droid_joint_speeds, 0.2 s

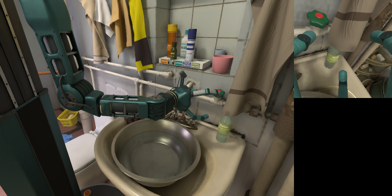R joints 8 -1 91 87 -57 17, 579 64 314, 96 16 -21, 12 -97 -19, 103, tips 0 -60 153, 52 30 152, -52 30 153. Torso joints 781. Base. Camera 331 -455 577, 1 91 -42, 100 -2 -1

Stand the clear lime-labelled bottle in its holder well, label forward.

[-0.13, 0.16, -0.74, -0.02, 0.39, -0.62, 0.30, 0.000, 0.000, 0.000, 0.000, 0.000, 0.000, 0.000, 0.000, 0.000, 0.000, 0.000, 0.000, 0.00]
